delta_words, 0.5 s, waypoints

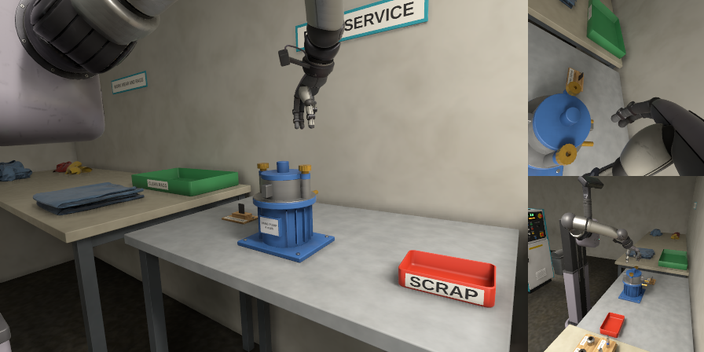R 93 -3 714, 0 100 0, -20 0 98, 70, tips 13 -3 105, 20 78 106, 5 82 105, -9 34 55. Base. Camera 292, -1 15 99, 100 5 0

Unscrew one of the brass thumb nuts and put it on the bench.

R left 3 down 75 near 3 tipaway 0 close 28t500515500i500488500m500485500r500500501 B500500500
